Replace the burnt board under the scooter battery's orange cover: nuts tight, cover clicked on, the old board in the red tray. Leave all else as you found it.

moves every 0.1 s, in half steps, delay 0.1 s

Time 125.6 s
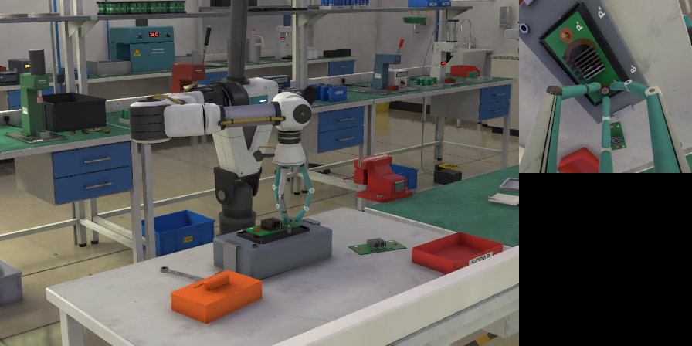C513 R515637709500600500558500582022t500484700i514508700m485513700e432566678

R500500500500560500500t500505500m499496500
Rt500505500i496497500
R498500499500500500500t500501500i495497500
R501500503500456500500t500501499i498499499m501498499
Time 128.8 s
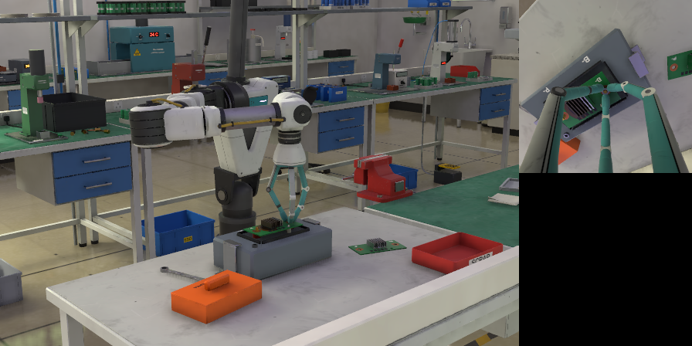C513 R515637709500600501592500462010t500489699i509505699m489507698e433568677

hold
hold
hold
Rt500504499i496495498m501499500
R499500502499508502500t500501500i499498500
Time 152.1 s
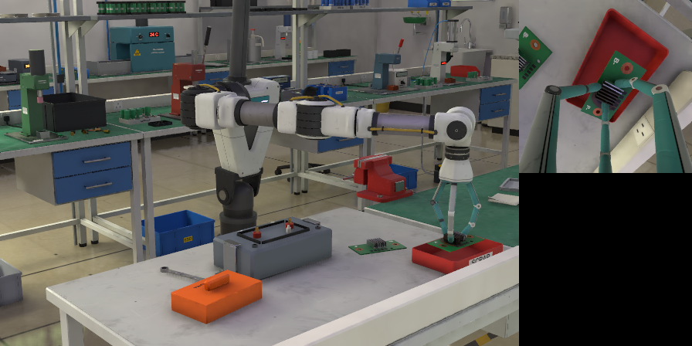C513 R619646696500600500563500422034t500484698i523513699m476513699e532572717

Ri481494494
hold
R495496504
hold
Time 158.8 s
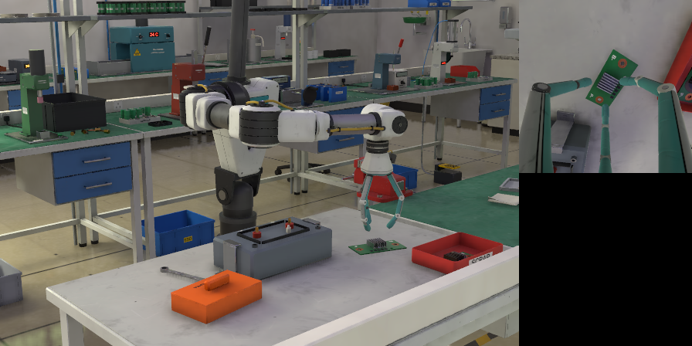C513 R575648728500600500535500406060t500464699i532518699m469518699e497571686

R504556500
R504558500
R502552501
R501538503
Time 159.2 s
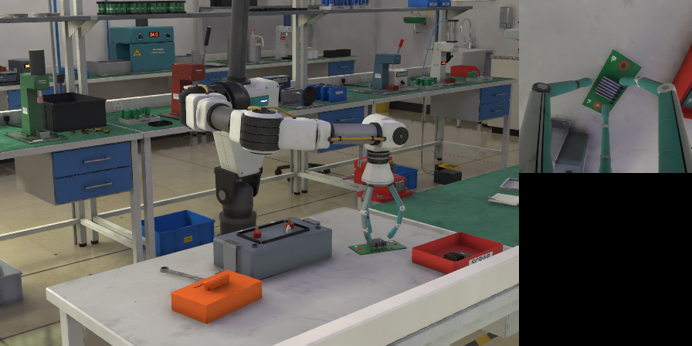C513 R576657727500600500535500406060t500464699i532518699m469518699e497575686

R501524503
hold
hold
hold
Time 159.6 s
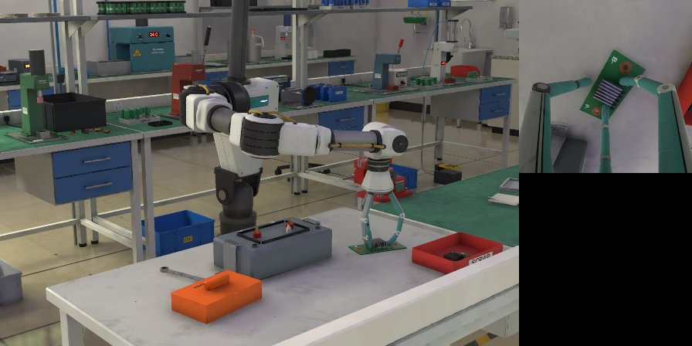C513 R576660727500600500535500406060t500464699i532518699m469518699e498577687

Rt500502500i498499500m502499500
Rt500504500i496498500m504498500
Rt500504500
Rt500504500i496498500m504498500
Rt500504500i497498500m503498500
Rt500504500i497498500m503498500
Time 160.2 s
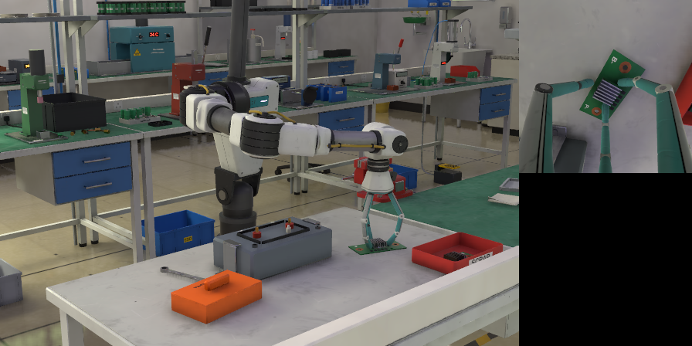C513 R576660727500600500535500406049t500469699i527516699m473515699e497577687

Rt500504500i497498500m503498500
Rt500504500i497498500m500501500
Rt500504500i501500500
Rt500504500i501501500m499501500
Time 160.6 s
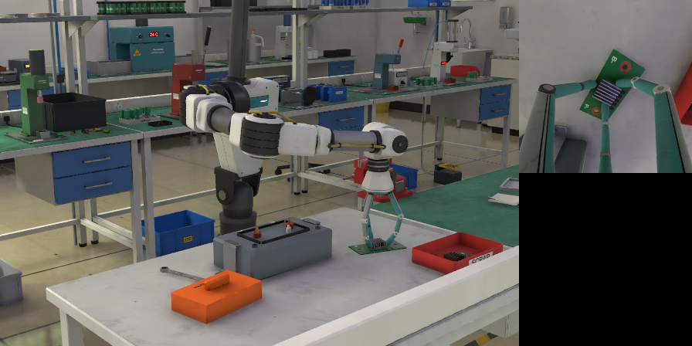C513 R576660727500600500535500406044t500474699i525514699m474514699e497577687

Rt500504500
Rt500504500
Rt500499500
Rt500504499i493496499m507496499
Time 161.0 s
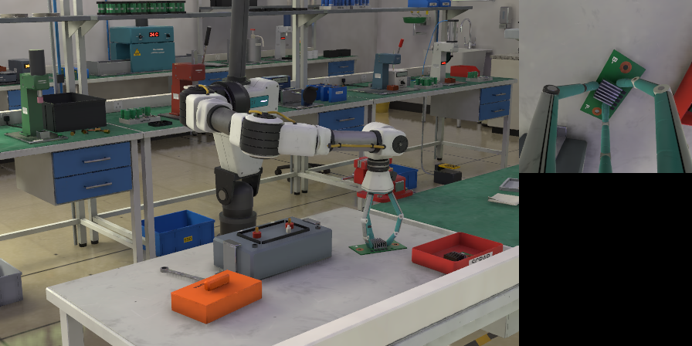C513 R576660727500600500535500406042t500479699i526515699m473515699e497577687

Rt500510497i486492497m514492497
Rt500514496i482489495m518490495
Rt500512496i483491495
Rt500510497i483492495m517492495
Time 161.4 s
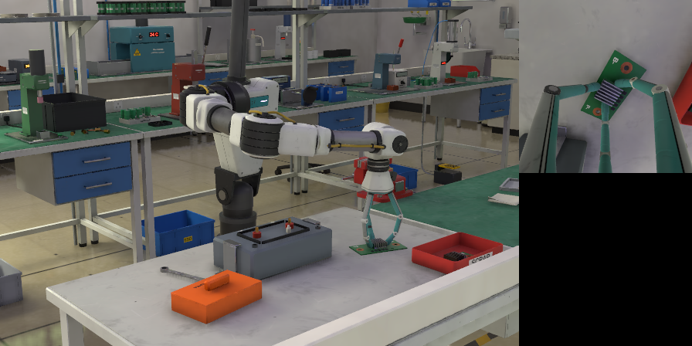C513 R576661727500600500535500406035t500483698i524512699m476513699e497577687

hold
Ri482493495
Rt500509497
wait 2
R501482503
R501464503
R501432503m518492495
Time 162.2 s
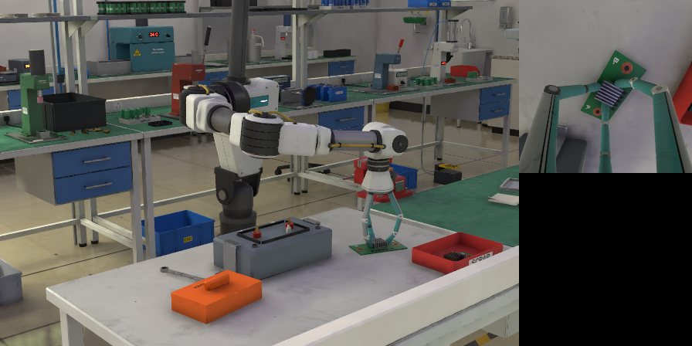C513 R576660727500600500535500406035t500483698i523513699m476513699e497577687

R498404503
R498376503
R493362500
R469366492502496501500t500508498i481493495m519493495
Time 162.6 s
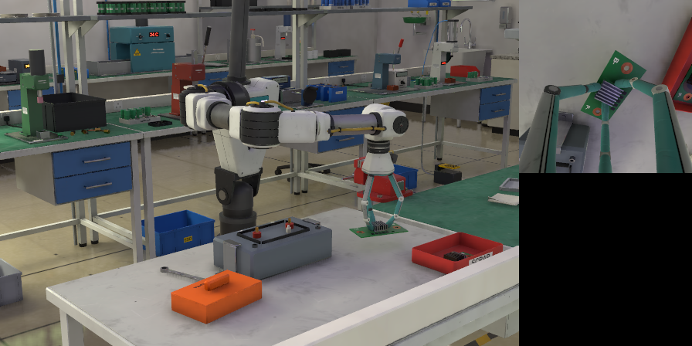C513 R576642727500600500535500406035t500483698i523513699m476513699e497568686

R437384483502492501500
R402422471500486500500e407466464
R377456462500484500500e378478457
R362482456499482502500e363496457
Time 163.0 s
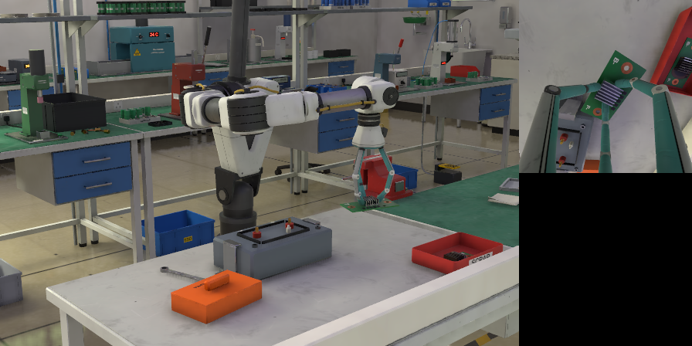C513 R566628724501600500539500408035t500483698i523513699m476514699e490562683

R358494454499482502500e353506462
R357498456501480503500e352514471
R357498456501480503500i481494494m519493494e344512480
R356498457501480503500
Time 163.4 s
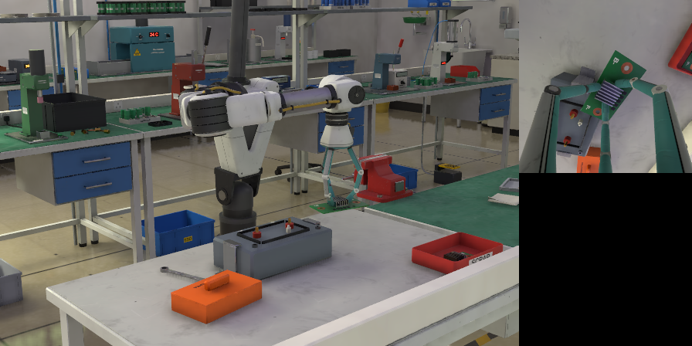C513 R541627715501600500549500413035t500483698i523513699m476514699e462563676

R357498456499482502500
R356498457499482502500
R359500457499482502500
R368502461501482503500
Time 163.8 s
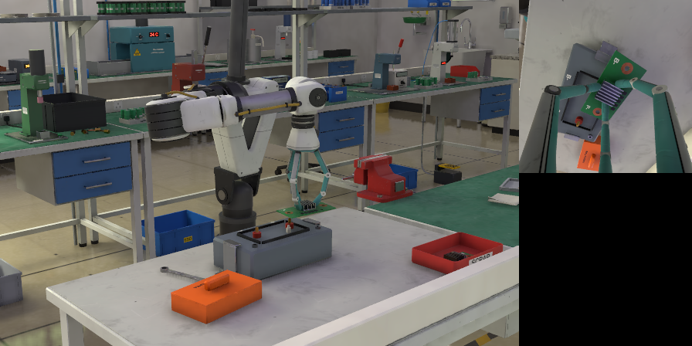C513 R519628708501600500558499418035t500484698i523514699m476514699e436565677

R384506466501484503500t500506498i480494494m520494494
R418520476
R452530486499494502500
R481528497
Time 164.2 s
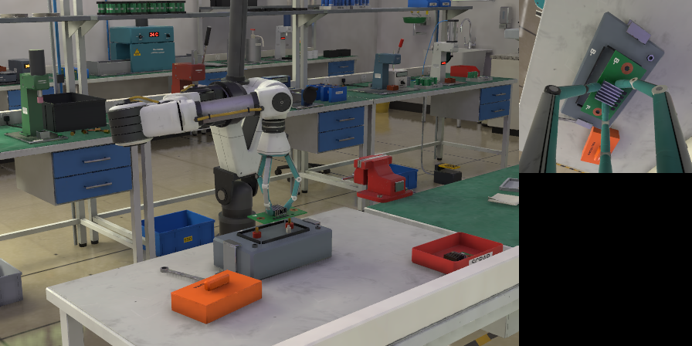C513 R503630703500600500563500423035t500483698i523514699m476514699e418568682

R494518501
hold
hold
hold
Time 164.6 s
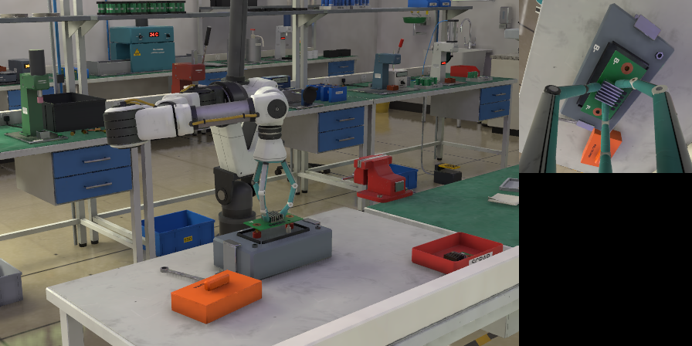C513 R502633703500600500564500423035t500483698i523514699m476514699e417569682

R499502502500498500500
R499506502501496498500
R498512503
R498514503
R500516504t500505499m520495494
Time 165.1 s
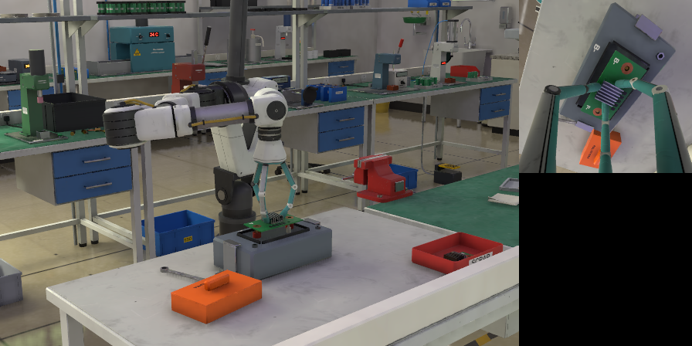C513 R502634702500600501565500424035t500483698i523514699m476514699e416569682

R501514503
hold
R501504503
Ri480495494
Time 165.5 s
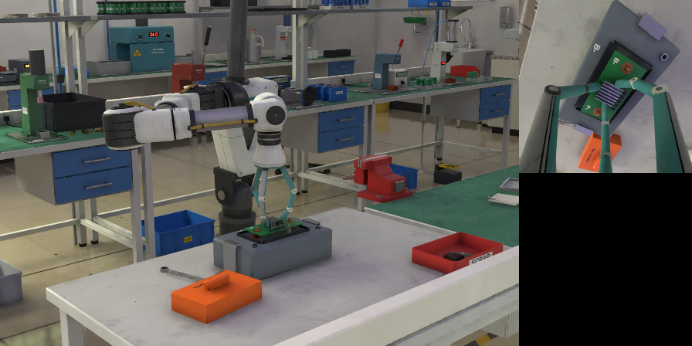C513 R502637703500600501565500424035t500483698i523514699m476514699e416570682

hold
Rt500505499
hold
Rt500504499i485496496m515496496
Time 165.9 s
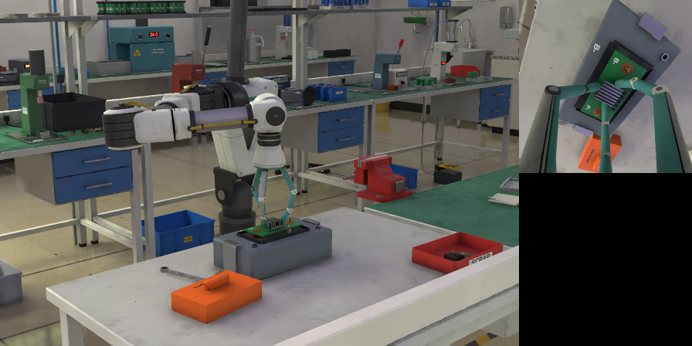C513 R502637703501600501565500424038t500482699i525514699m474515699e416570682

Rt500501500i495499499m505499499
Rt500499500i501500500m499500500
Rt500499500i501501500m499501500
Rt500498500i501501500m499501500
Rt500497500i501501500m499501500
Rt500496500i503502500m497502500
hold
Rt500494500
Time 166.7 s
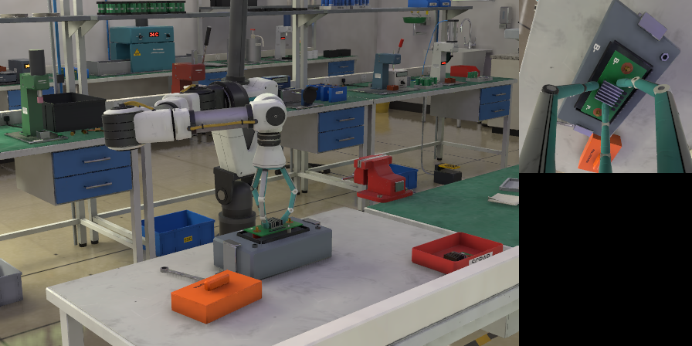C513 R502637703501600501565500424046t500478699i528516699m471516699e416570683

Rt500493500i499500500m501500500
R501494503i498499500m502499500
R501478503t500497500m503498500
R501460503t500498501
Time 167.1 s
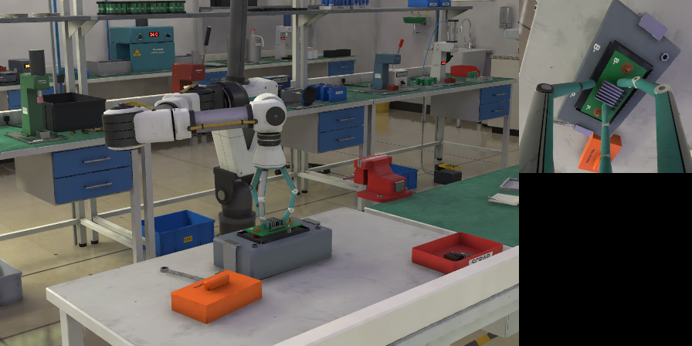C513 R502636703501600501565500424048t500471699i527516699m473516699e416570682

R501450503t500499501
R501450503
R500464504499500502500m500500501
hold
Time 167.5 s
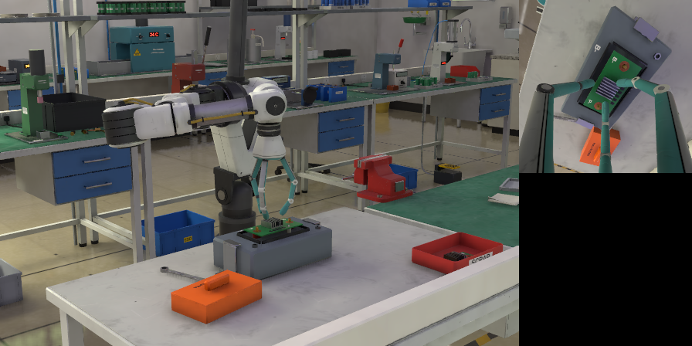C513 R502629702501600501565500424048t500470700i526515699m474515699e417569682

R501490503
hold
R501496503
hold
Rt500499500
